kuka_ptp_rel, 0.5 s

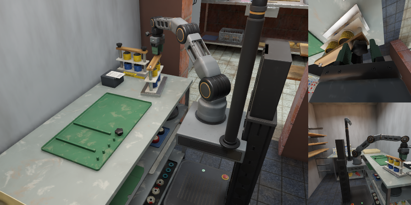R joints 39 45 54 0 81 -26, 511 -372 1022, 0 0 -100, -22 -97 0, 50. Torso joints 466. Base. Camera -70 985 1575, 35 -76 -55, -92 -40 -2

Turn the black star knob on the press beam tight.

PTP_REL {A1 0.00, A2 0.06, A3 -0.05, A4 0.01, A5 0.01, A6 -0.23}
GRIP(32.6)
